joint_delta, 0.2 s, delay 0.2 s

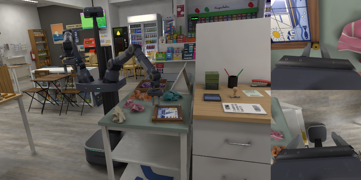R joints -47 35 -18 83 -7 74 34, 445 5 306, 0 0 -100, 0 -100 0, 110. L joints 54 47 -4 63 -10 53 -52, 365 664 42, 1 0 -100, 0 -100 0, 33. Torso joints 558. Base. Camera 1704 976 576, -90 -32 -28, -31 95 -8

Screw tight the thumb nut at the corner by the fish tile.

L445509393495602501940500
